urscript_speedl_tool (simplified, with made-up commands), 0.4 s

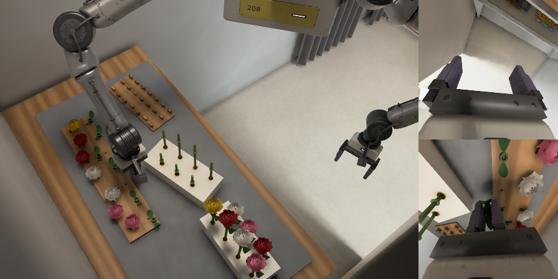R -225 1195 647, 0 100 -1, -76 -1 -64, 15. L 494 1174 655, -21 94 -27, -79 0 61, 94. Base. Camera 2131, 2 84 54, 100 -2 0

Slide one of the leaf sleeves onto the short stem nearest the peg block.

right: speedl(in_tool([0.045, -0.142, -0.142, 0.01, 0.00, -0.35]), a=5)
right: rq_move(226)
left: speedl(in_tool([0.000, 0.000, 0.000, 0.00, 0.00, 0.00]), a=5)
left: rq_move(0)
set_base([0.000, 0.000, 0.000])
